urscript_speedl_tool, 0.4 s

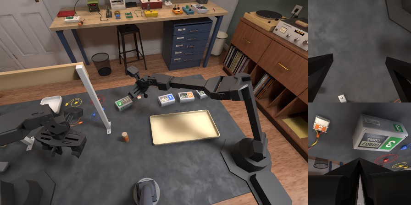R -122 569 553, -58 75 32, -56 -8 -82, 0. L -305 504 186, -8 99 -14, -99 -6 16, 66. Camera 664, 0 76 65, 100 0 0

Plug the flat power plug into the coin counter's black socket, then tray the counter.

speedl(in_tool([-0.006, 0.001, 0.009, 0.00, -0.01, -0.02]), a=5) # right
rq_move(255) # right
speedl(in_tool([0.000, -0.001, 0.000, 0.00, 0.00, 0.01]), a=5) # left
rq_move(0) # left
